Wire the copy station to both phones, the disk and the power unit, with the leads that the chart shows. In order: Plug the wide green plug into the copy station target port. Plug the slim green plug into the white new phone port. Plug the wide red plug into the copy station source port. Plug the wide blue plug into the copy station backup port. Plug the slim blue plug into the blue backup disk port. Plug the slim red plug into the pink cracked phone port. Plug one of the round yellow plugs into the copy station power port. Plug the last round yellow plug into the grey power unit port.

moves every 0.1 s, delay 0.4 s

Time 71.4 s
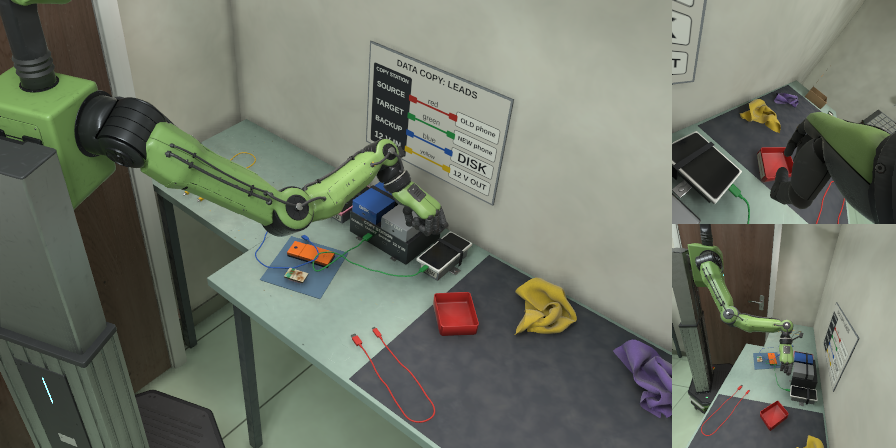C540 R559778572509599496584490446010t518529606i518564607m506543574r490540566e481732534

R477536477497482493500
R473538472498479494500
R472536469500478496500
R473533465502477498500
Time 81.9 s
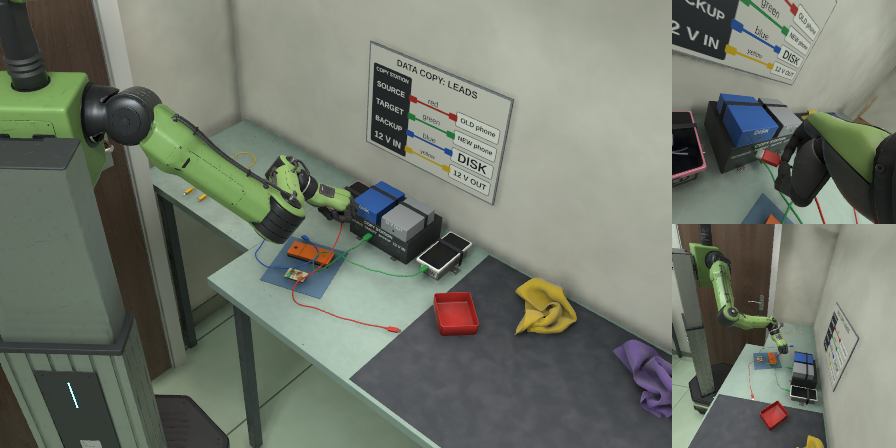C540 R512799606522597510596480480000t517537606i519552608m506543571r490541563e474737534

R495522499502524504500
R492526497501522504500
R490526496501517504500
R490522496500513503500
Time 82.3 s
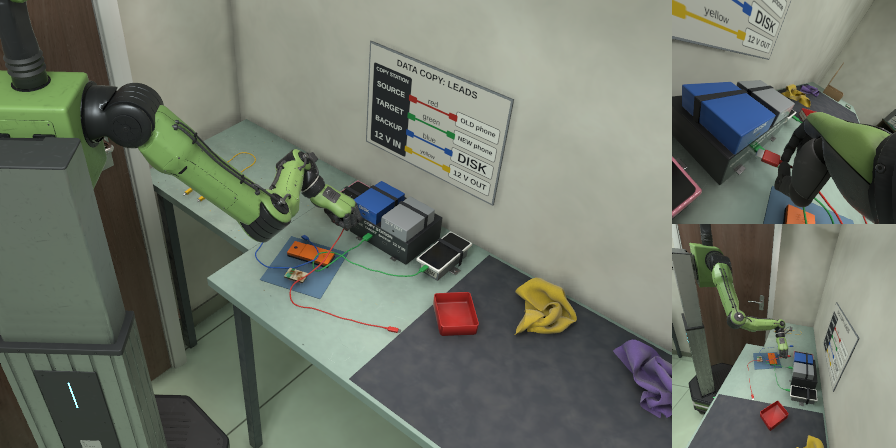C540 R513806607518598505584487447000t517537606i519552608m506543571r490541563e466745548

R493513497
hold
R500500500500500500500
hold
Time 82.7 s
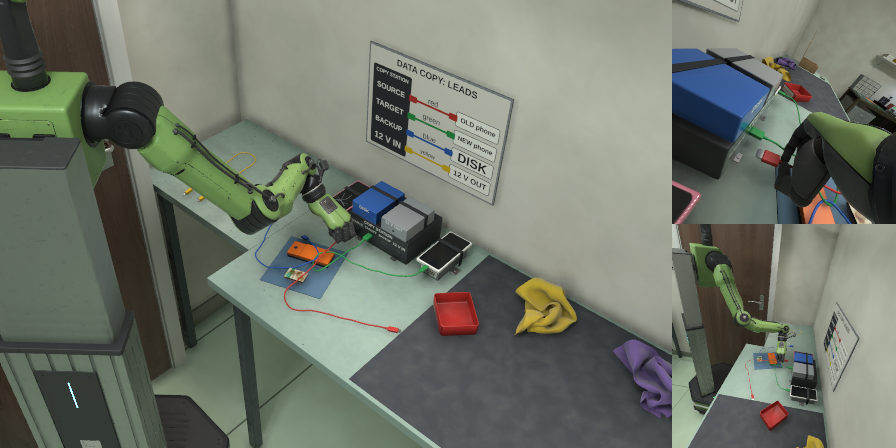C540 R509816606514599502567492427000t517537606i519552608m506543571r490541563e460749557

hold
hold
hold
R500500501501500500500
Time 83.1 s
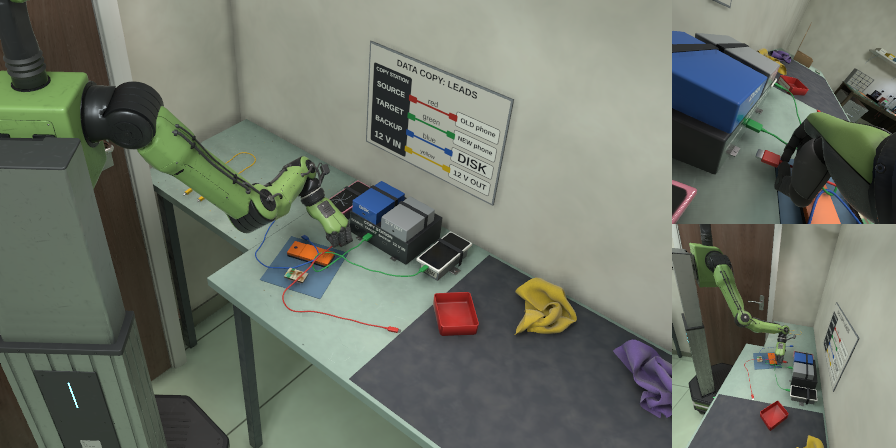C540 R509818606513599502566493425000t517537606i519552608m506543571r490541563e459750558

R502500502502500499500
R503501504502500499500
R503501504502500499500
R503501505502500499500
R503500505503500499500
R503500505
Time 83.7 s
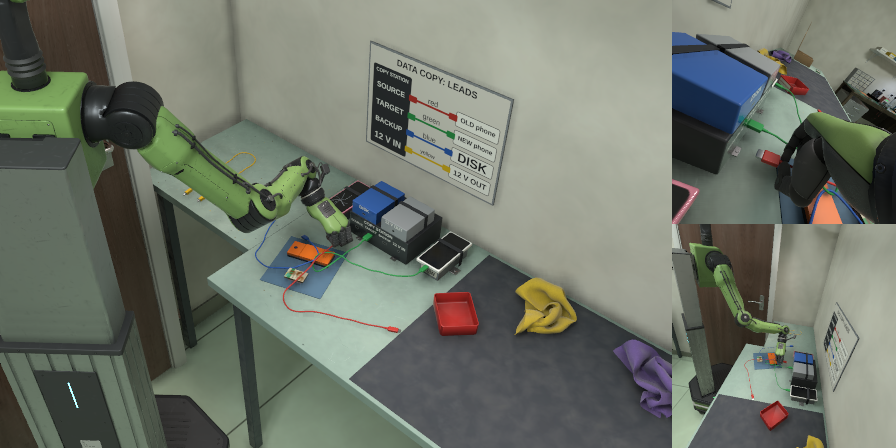C540 R509818607514599504566493425000t517537606i519552608m506543571r490541563e460749558

R503501505502500500500
R503501505
R503500504501500500500
R504499504
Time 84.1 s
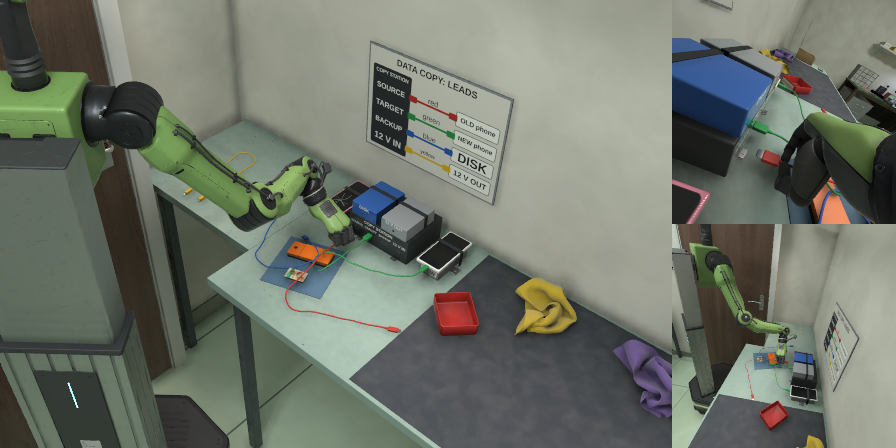C540 R510818609515599507566495425000t517537606i519552608m506543571r490541563e460749559

R504499504501500500500
R504500505
R504500504
R504500504500500501500
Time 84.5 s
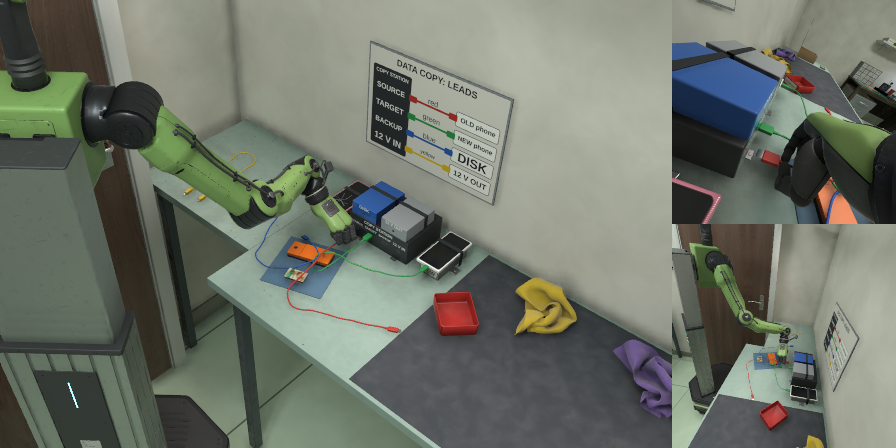C540 R512818611514599509566497425000t517537606i519552608m506543571r490541563e460749561

R504499504
R502500503
R501499502501500500500
R501500502t502505498i501495497
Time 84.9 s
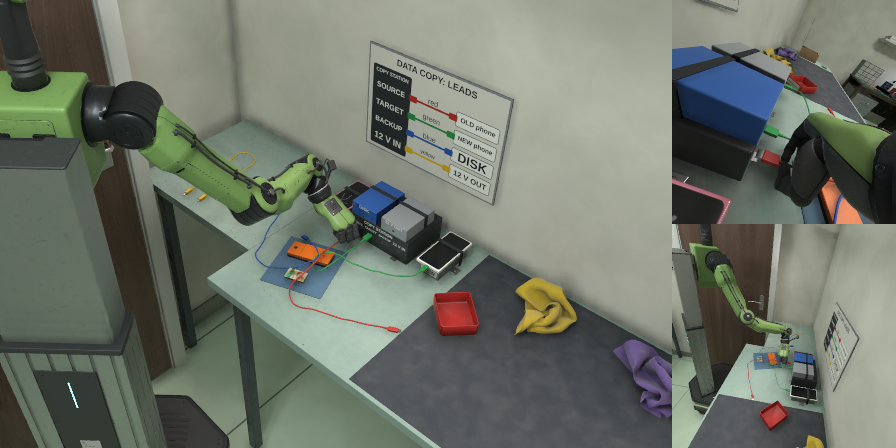C540 R514818612514599510566498425000t517537606i519552608m506543571r490541563e460748564

hold
hold
hold
hold
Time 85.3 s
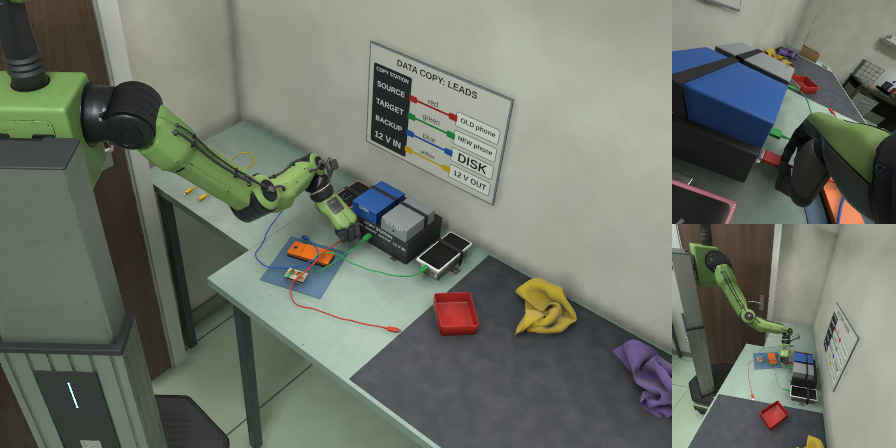C540 R514818613513599510566499425000t517537606i519552608m506543571r490541563e460748565

Rt501506497i500494497m500500499r500500499
R501499501i501493496
Rt502507496i501492496m500500498r500500498
hold
Rt502509495i500491494
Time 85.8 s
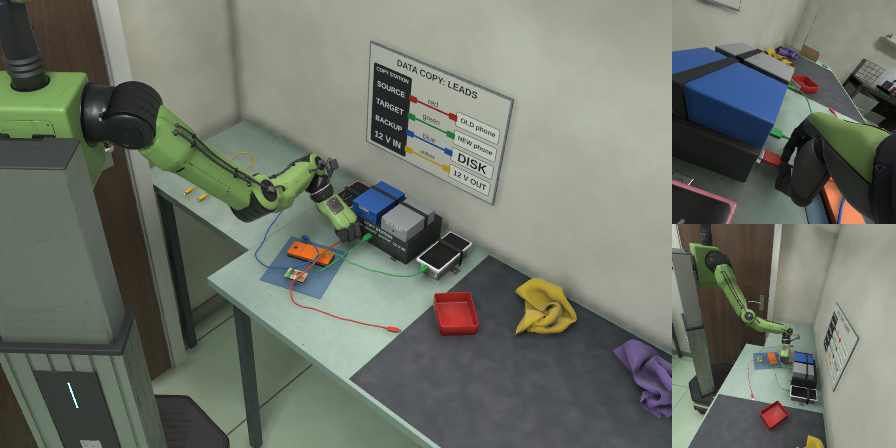C540 R514818613513599510566499425000t517538606i520552608m506543571r490541563e460748565

R501499503
R501499503t502510494i500490493
R503499503
R504499505t503512494i503489493m500501499r500500499
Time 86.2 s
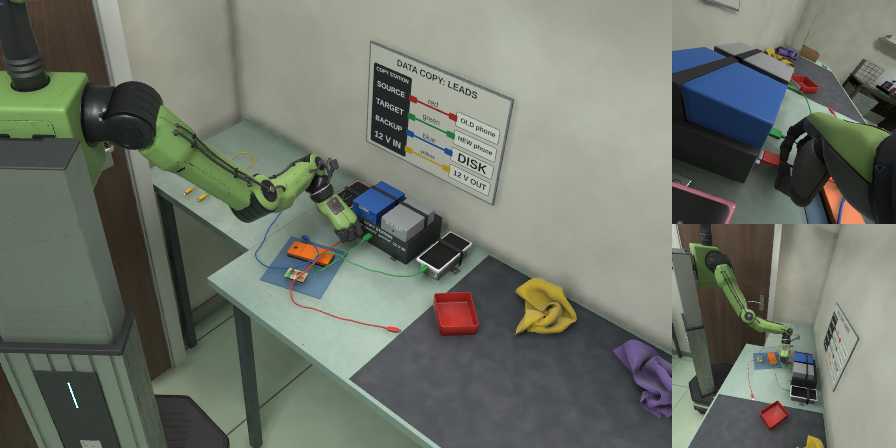C540 R514818613513599510566499425000t517538606i521551608m506543569r490541561e460748565

R506499507501500501500
R506500508t503513493i502488492r500501499
R507499508
R507498510502499500500t504514492i503487491m500500499r500501499
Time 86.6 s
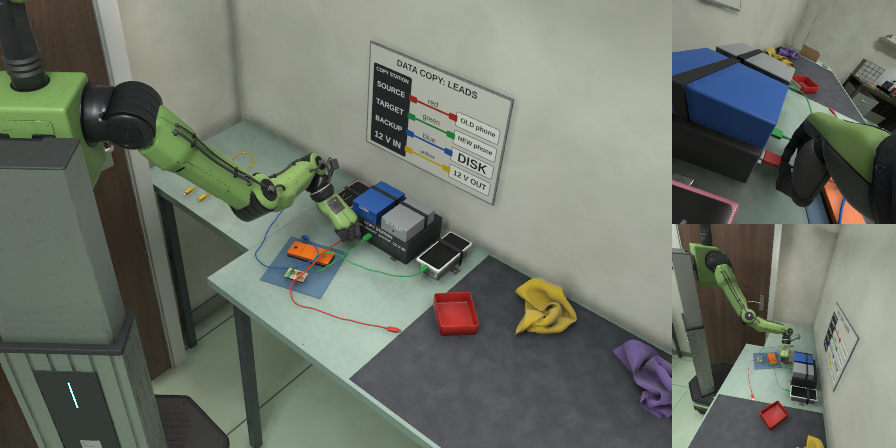C540 R515818613513599510566499425000t516538606i519551608m506544568r490541561e460747566

R506498509t504514491i503486490
hold
R505498508501500500500t505515490i504485489m500500499r500500499
hold
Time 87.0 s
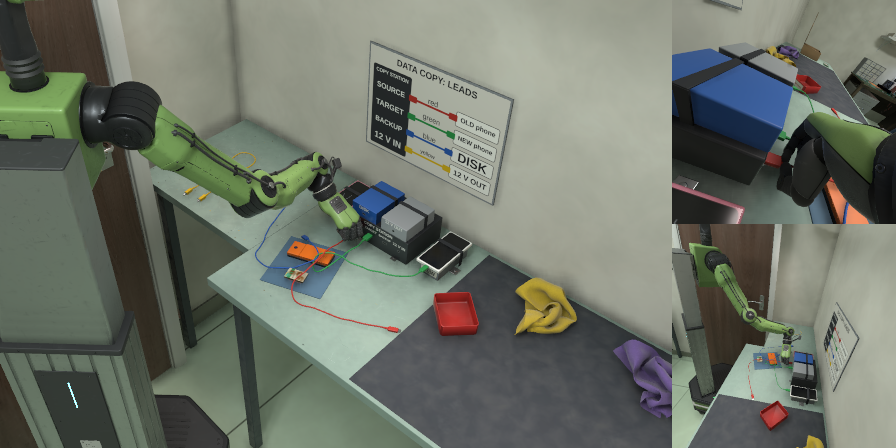C540 R516819614512599510566500424000t515538606i520551608m506544567r490542560e460746568

R501502502500500500500t505517489i504484488m500500498r500500499
hold
hold
Rt505518488i504483487r500500499
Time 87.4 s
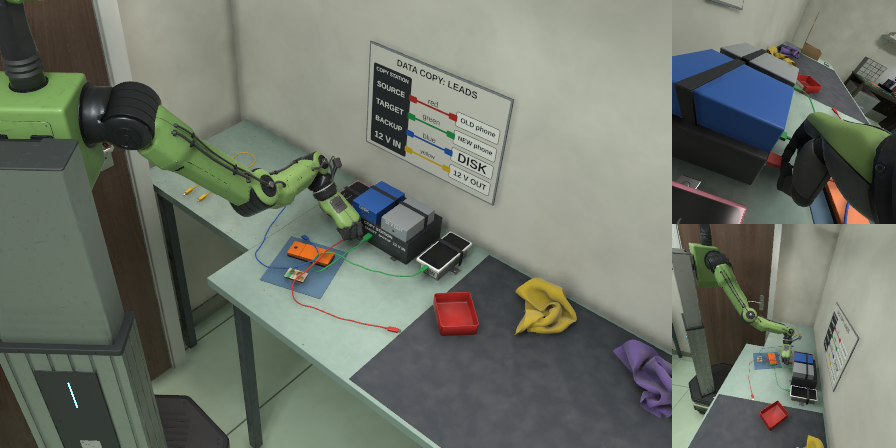C540 R516819615512599511565500424000t515538606i519551608m506544566r490542559e460746568

R502500502t504515491i503485490
R500501501500500500500t504512493i503488492
Rt503509495i502491494m500500501r500500501
Rt503506497i501493496m500500502r500499502
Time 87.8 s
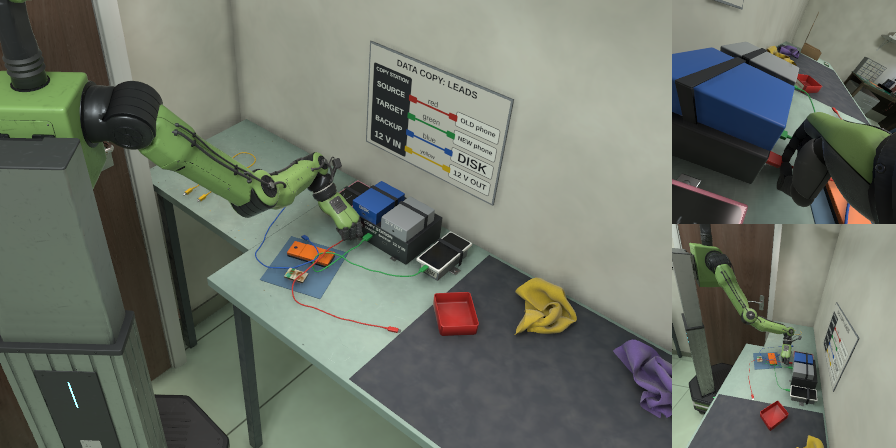C540 R516819615512599511565500424000t515539606i519551608m506544565r490542558e460747568

Rt503504498i501495497m500500503r500499503
R500500500500500500500m500500504r500499503
hold
hold
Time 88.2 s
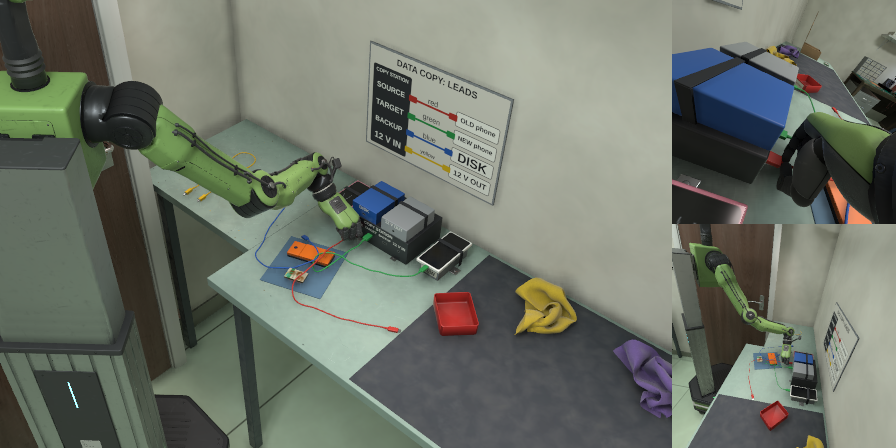C540 R516819615512599511565500424000t515538606i519551608m506544565r490542558e460747567

Rm500500502r500500502
hold
Rt502504498i501496497
Rt502501499i500501499m500500502r500500502
Rt502496501i499508500m500500502r500499503
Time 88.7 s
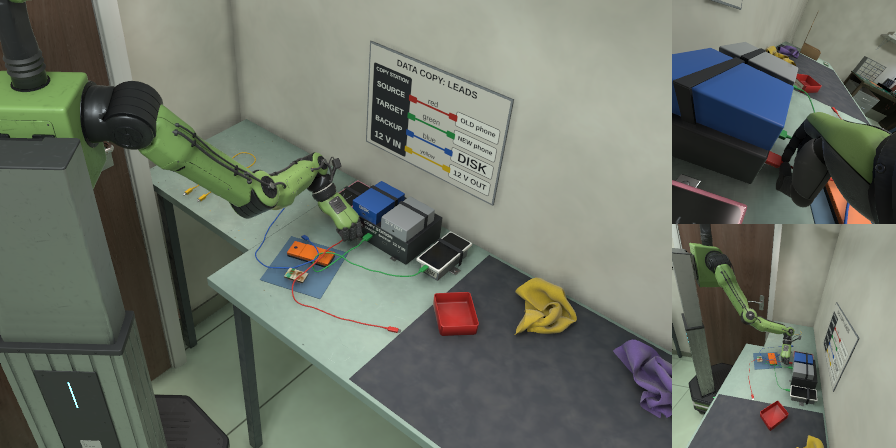C540 R515819615512599511565500424000t516538606i519551608m506544570r490541562e460747567

Rt502494502i499510500m500500502r500499503
Rt502493502i499510501m500500502
Rt501494501i499505500
Rt501496499m500500502
hold
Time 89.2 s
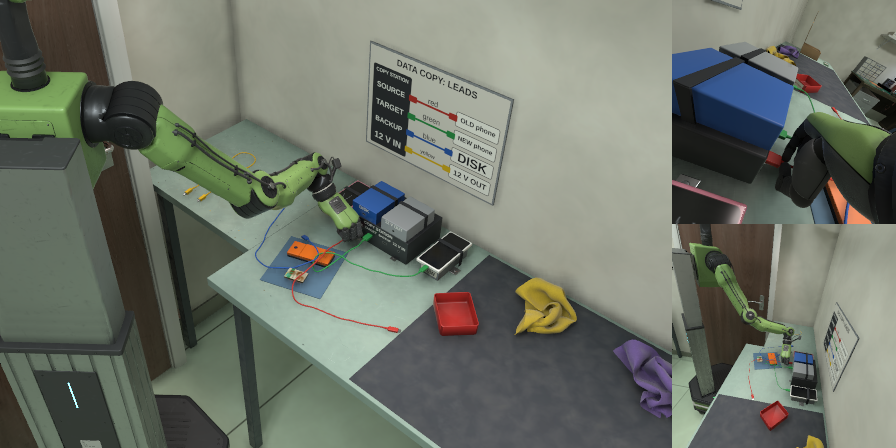C540 R515819615512599511565500424000t517535606i519558608m507544572r490540565e460747567

R500500500t501500499
Rt500502500
hold
Rt500502500
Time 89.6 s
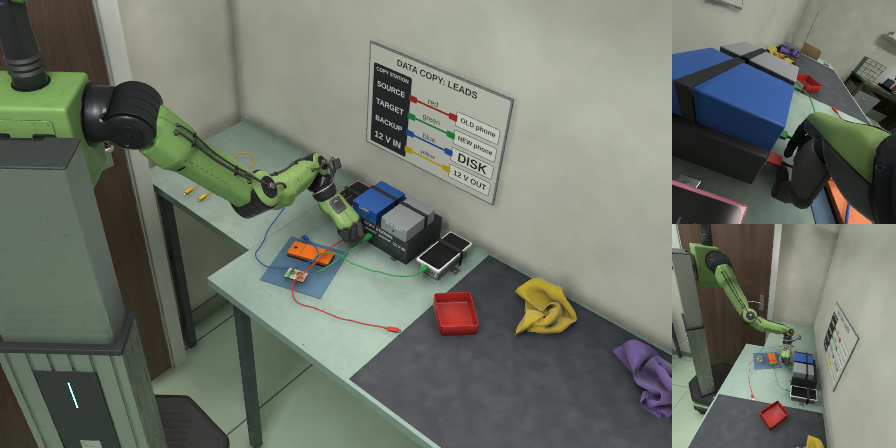C540 R516819615512599511565500424009t518529606i518563608m507544574r490540566e460747567

Rt500502500
R499497499t500499500i500502500
R497489498499499498500
R493480497498499497500
R487474496498498497500t500499500
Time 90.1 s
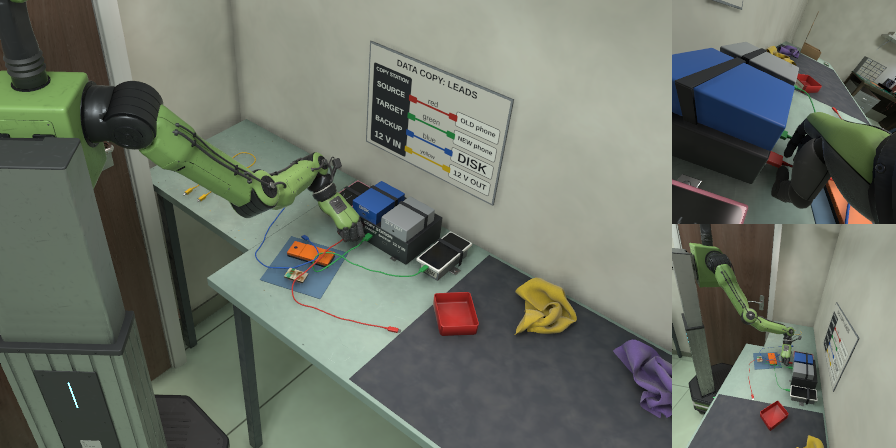C540 R516819615512599511565500424007t518531607i518563608m507544574r490540566e460747567

R481470498498497497500
R476468500498496498500
R474468502499496498500
R476471503499496499500
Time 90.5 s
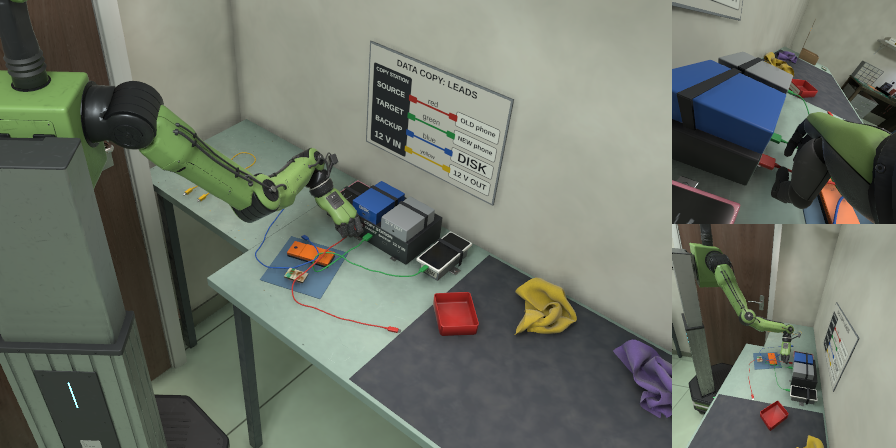C540 R513812614516598509566496425009t517530606i518565608m507544575r490540566e461747562

R482478503499497500500
R491489502
hold
hold
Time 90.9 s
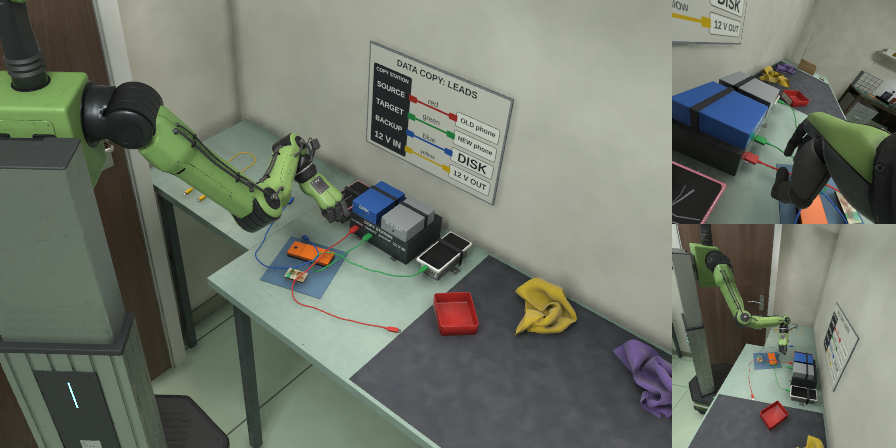C540 R503799614518598508570493429009t517530606i518565608m507544575r490540566e463748556

B500500501
B500500509
B500500525
R499500501 B500500544
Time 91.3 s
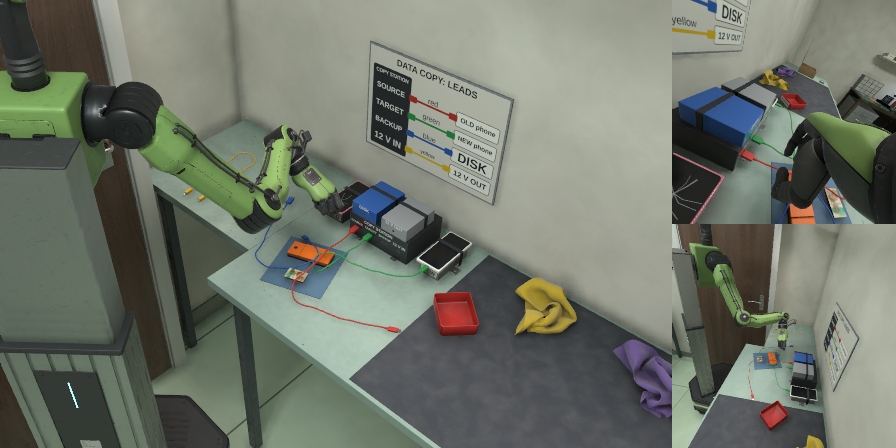C540 R501796614518598508571493430009t517530606i518565608m507544575r490540566e463748555

B500500558
R498499502 B500500565
B500500564
B500500556
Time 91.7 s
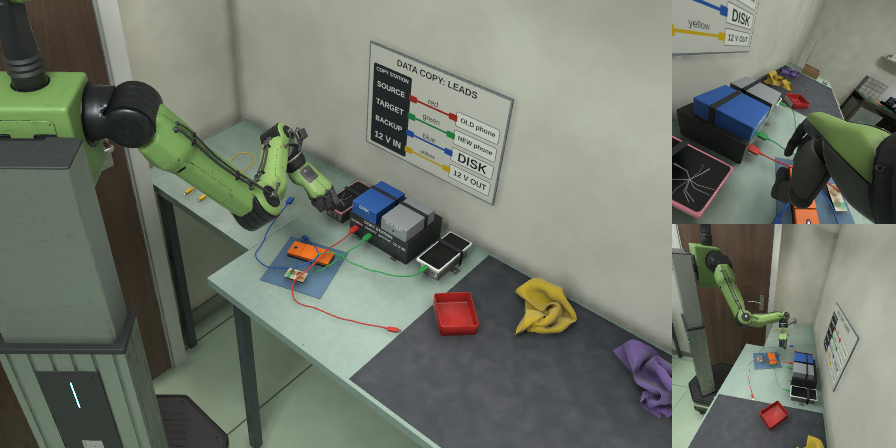C540 R495797623517598509576493435009t517530606i518565608m507544575r490540566e461748562

R501500499 B500500542
B500500523
hold
R501500499
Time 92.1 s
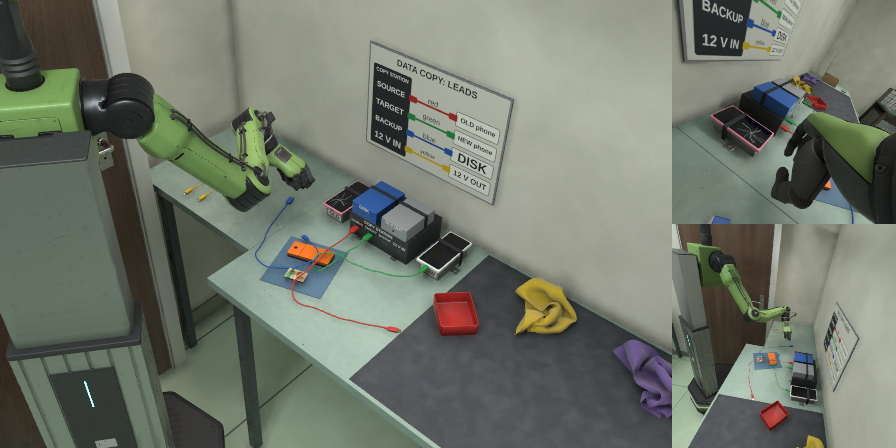C540 R476796645515598512586493449009t517530606i518565608m507544575r490540566e453748578

hold
hold
hold
R500501500
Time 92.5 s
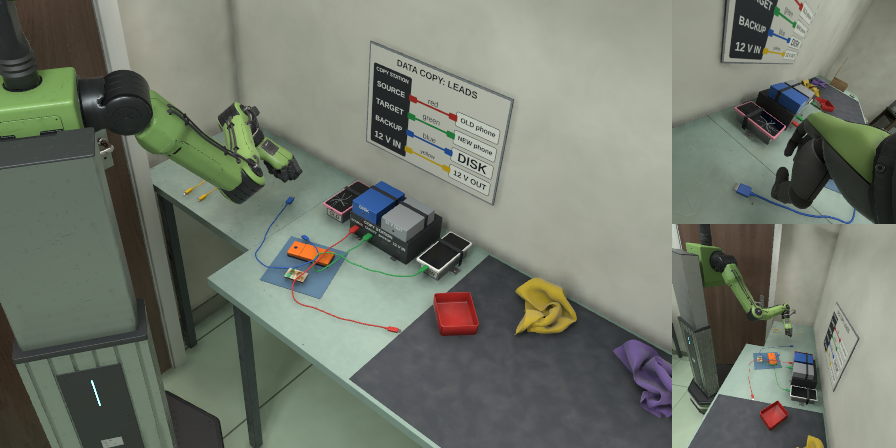C540 R471796649515598512588493453009t517530606i518565608m507544575r490540566e451748581

R500505500e500506500
R500514500e500514500
R499522500e500521500
R499526500e499524500
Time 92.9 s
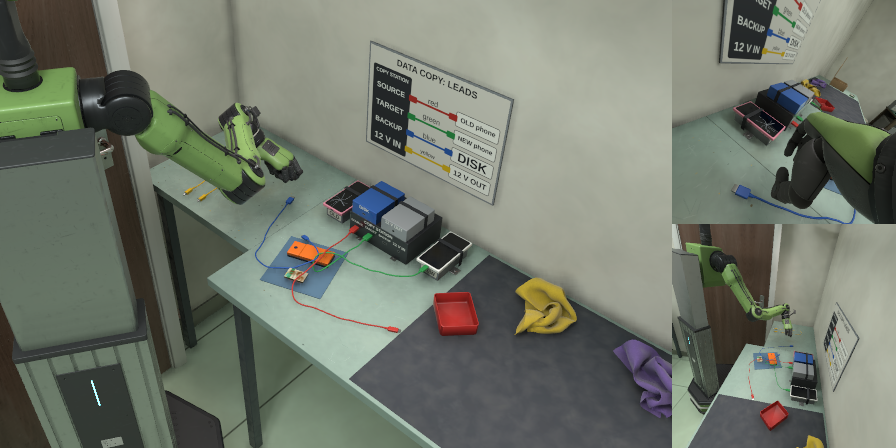C540 R472797649515598513588493453009t517530606i518565608m507544575r490540566e451748581

R500527500e499524500
R500525500e499524500
R500520500e501522501
R499511500e501515501
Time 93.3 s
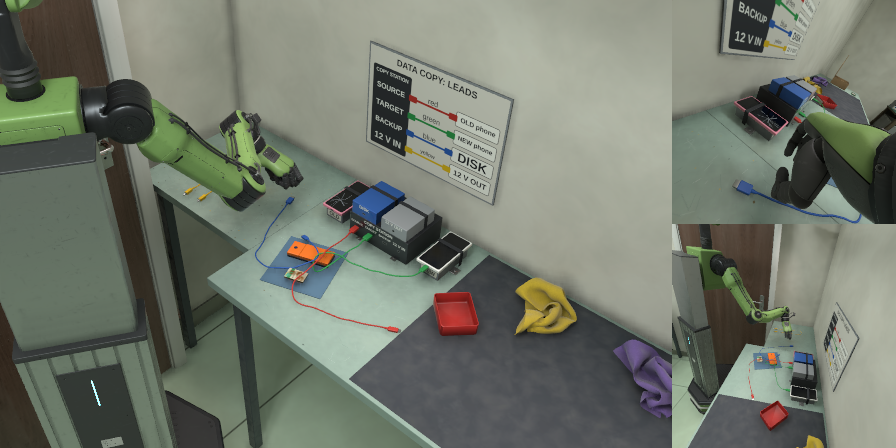C540 R472805648514598513588493453009t517530606i518565608m507544575r490540566e451755581

hold
hold
hold
hold
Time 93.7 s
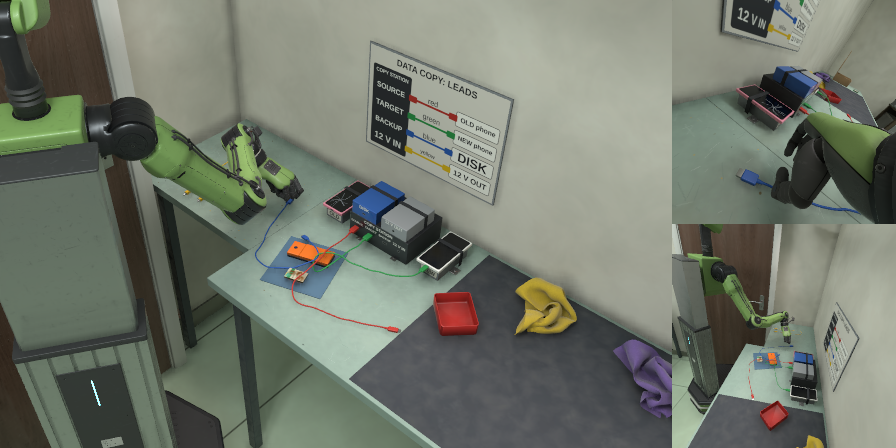C540 R472813648515598512588493453009t517530606i518565608m507544575r490540566e451764581

R500502500
R499507503500498501500
R497512505501496503500
R496515505501496503500
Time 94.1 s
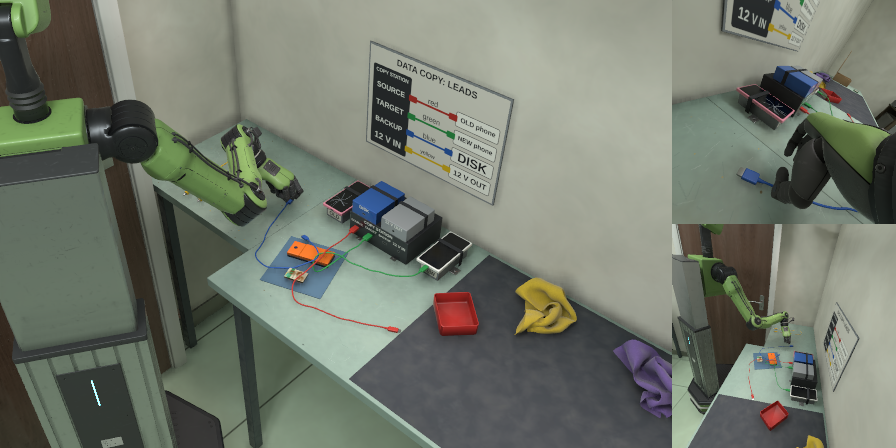C540 R472813648515598513588493453009t517530606i518565608m507544575r490540566e451764581

R497514503501497502500
R498509502
R499503501500499501500
R500500500
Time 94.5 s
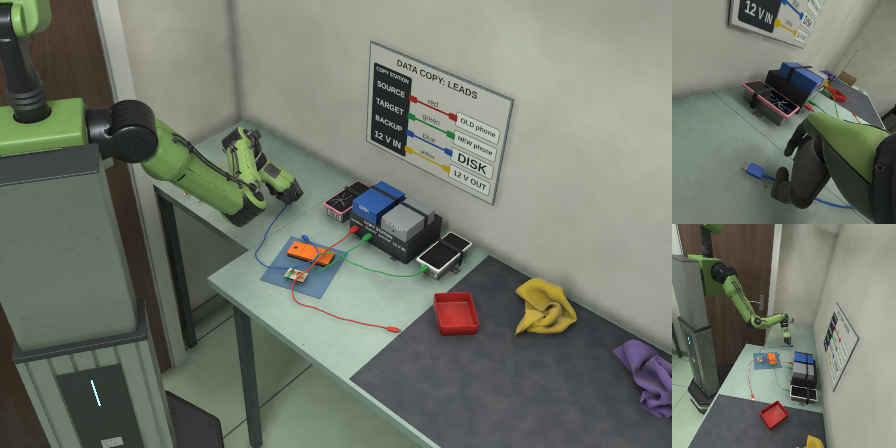C540 R471817650511598514590496456009t517530606i518565608m507544575r490540566e450765581

R500500500
hold
hold
hold
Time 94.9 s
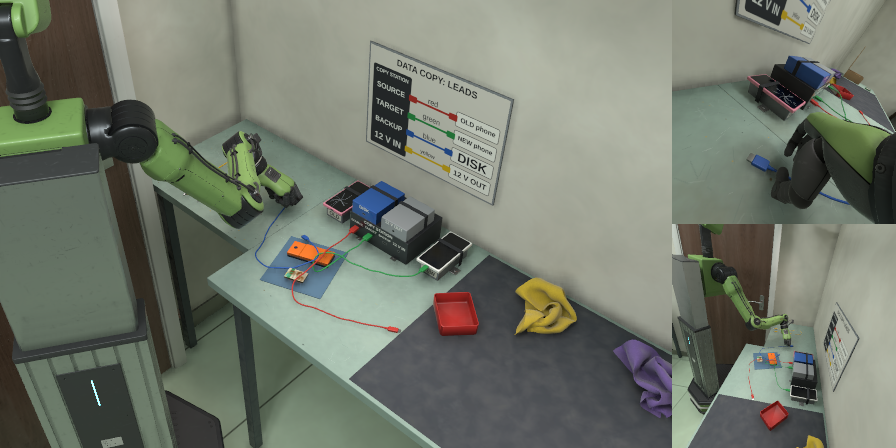C540 R470819651510599514591497458009t517530606i518565608m507544575r490540566e449766581

R500501501
R501503503
R501505504500500501500
R501505504499500501500
R500505503
R500504503500501501500
R501505503500501501500
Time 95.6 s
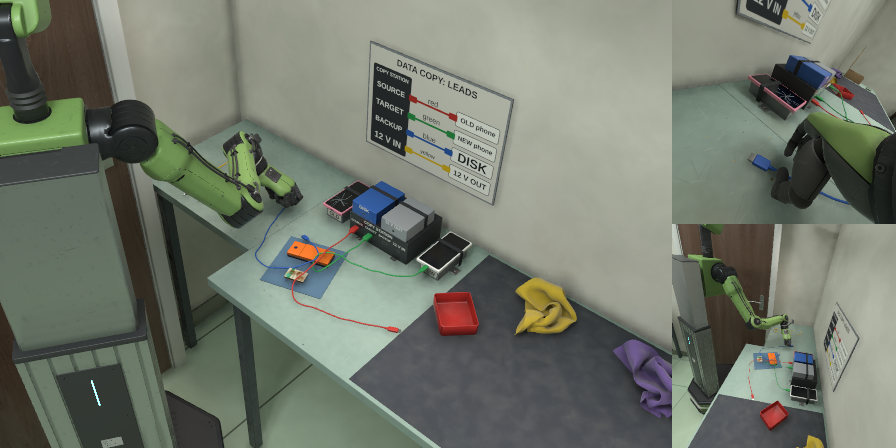C540 R471820651509599514591498458009t517530606i518565608m507544575r490540566e449766582

R501505502
R500506501500500501500
R499506500
R500506500499500501500
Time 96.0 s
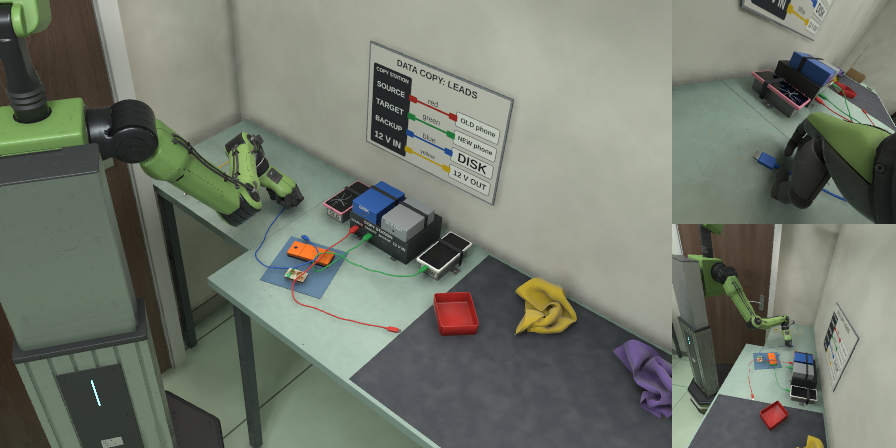C540 R471822653508599513590499457009t517530606i518565608m507544575r490540566e447766584

R500506499
R500505500
R500500500
hold
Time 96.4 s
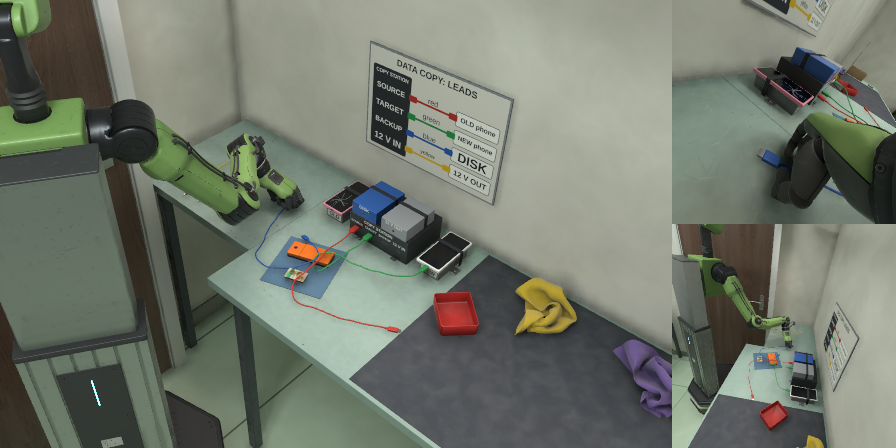C540 R471825653506599513590500457009t517530606i518565608m507544575r490540566e446766584

hold
hold
hold
hold
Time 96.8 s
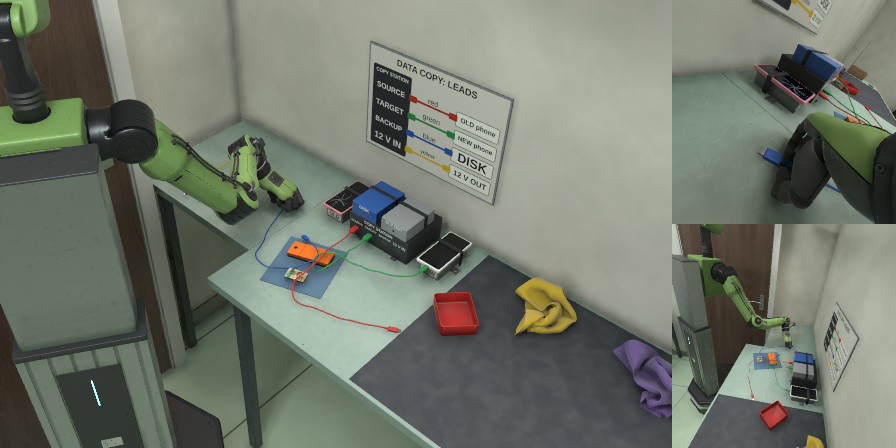C540 R471825653506599513590500457009t518530606i518565608m507544575r490540566e446766585

Rt500502500i500498500
Rt500505500i500495500
hold
Ri500495500
Ri501495500
Rt500501500i501495500
Rt500502500i501495500
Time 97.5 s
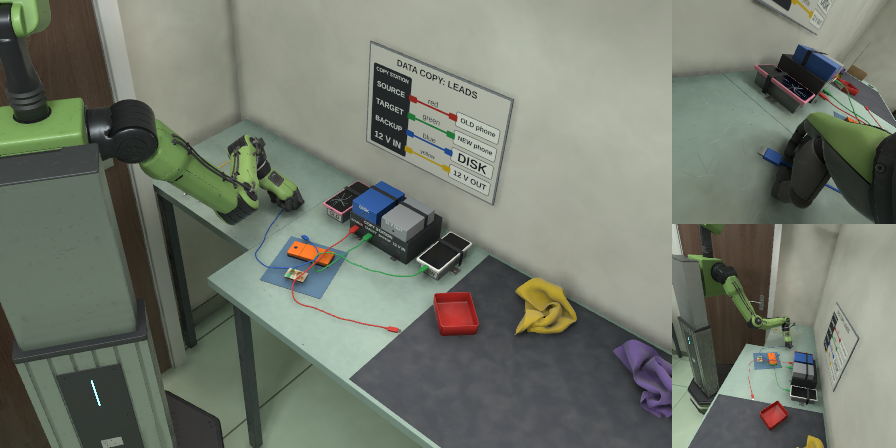C540 R471826653506599512590500457005t517532606i518562608m507544575r490540566e446766585

Rt500503500i500495500
Ri500495500
Rt500503500
Rt500501499i500497499
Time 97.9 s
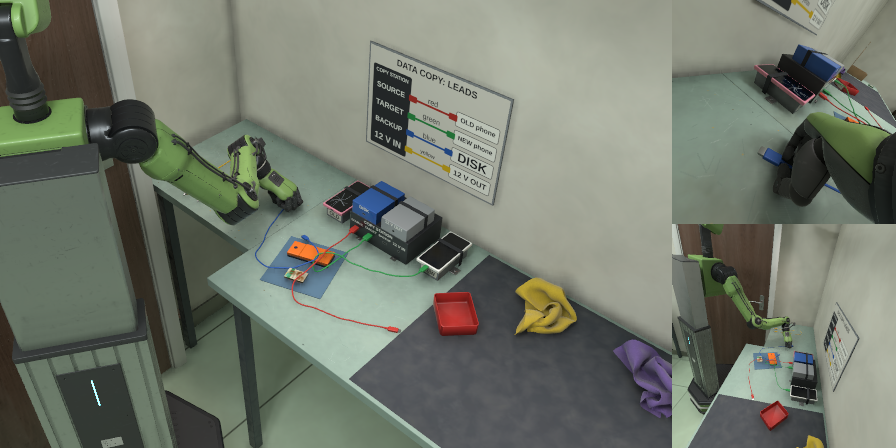C540 R471826653506599512590500457000t518535606i519556608m507544575r490540566e446766585

Rt500504497i501495497m500500498r500500498
Rt500504498m500500497
Rr500501498
R499500500
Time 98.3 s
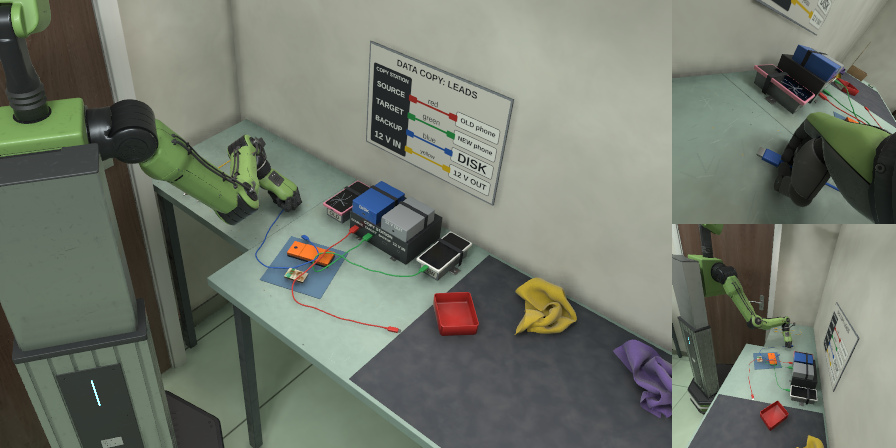C540 R471825653506599512590500457000t518537607i519553608m507544574r490540566e446766585

hold
hold
R500486501500499498500
R500471501500499497500
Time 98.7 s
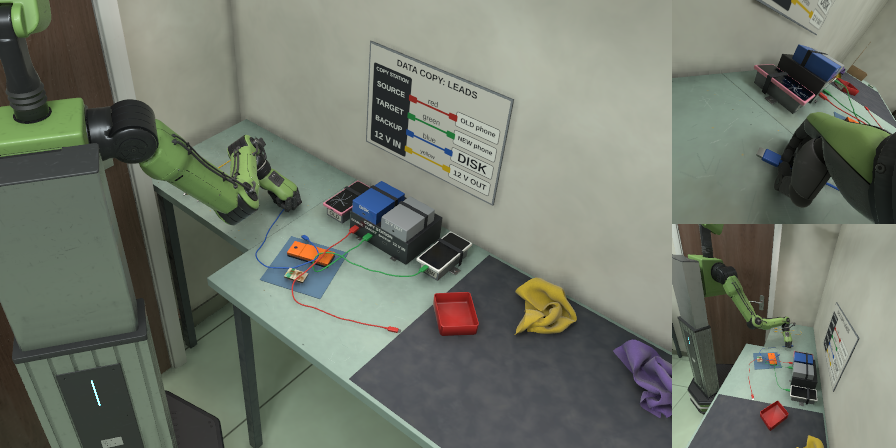C540 R471826653506599512590500457000t517537606i519552608m507544572r490540564e446766585

R501457501500498495500
R503453501501496494500
R506456500501493493500m500500499r500500499
R508465498501491493500
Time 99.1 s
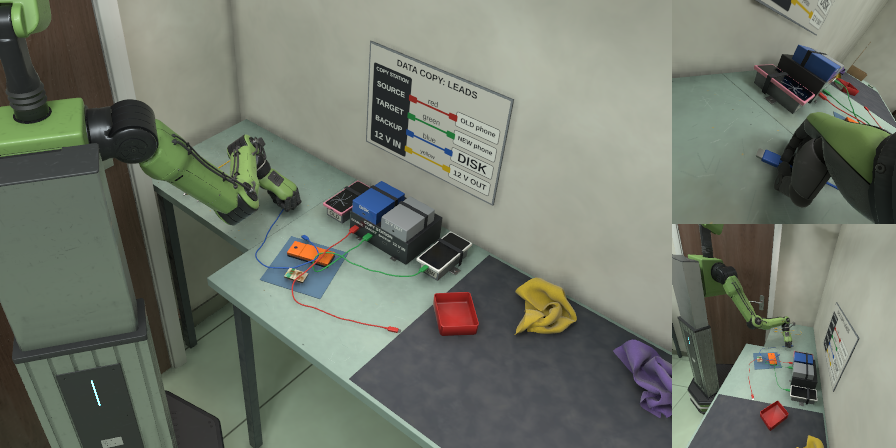C540 R471822653507599513591499458000t517537606i519552608m507544572r490541564e448765584

R505480498501493495500
R502493499
R500499500
hold
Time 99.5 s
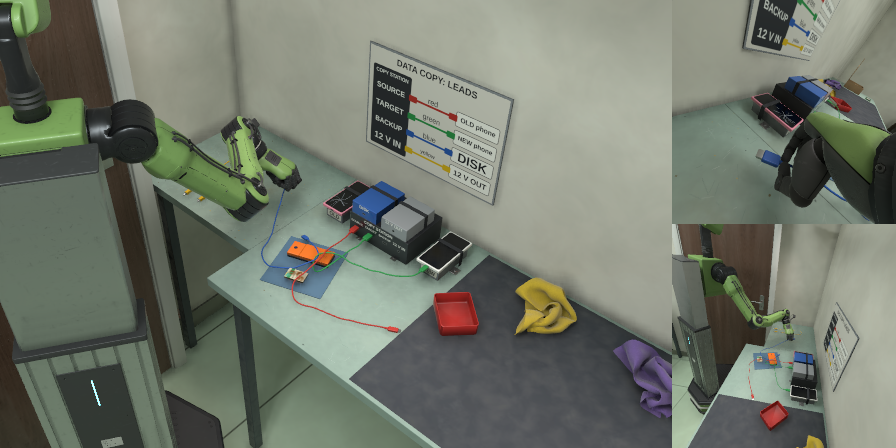C540 R473804654515598515593491465000t517537606i519552608m507544571r490541563e455760582

hold
B500500496
B500500486
B500500470
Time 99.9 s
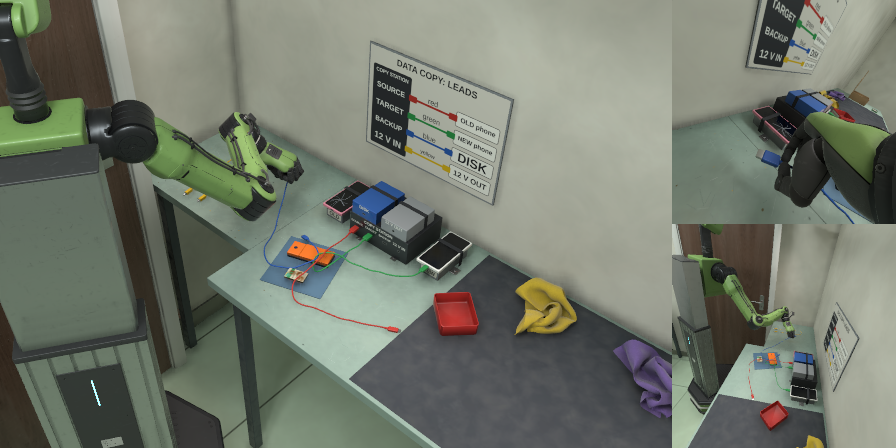C540 R474801653517597516594488469000t517537606i519552608m507544571r490541563e457760581

R501500499 B500500455
B500500442
B500500432
R500500499500501500500 B500500426
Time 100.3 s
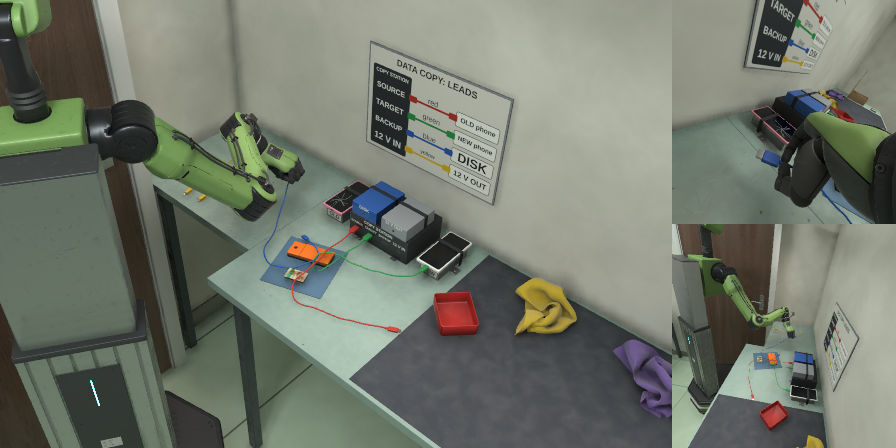C540 R477801651518597516593488466000t517537606i519552608m507544571r490541563e459760577

B500500425
B500500426
B500500431
B500500440
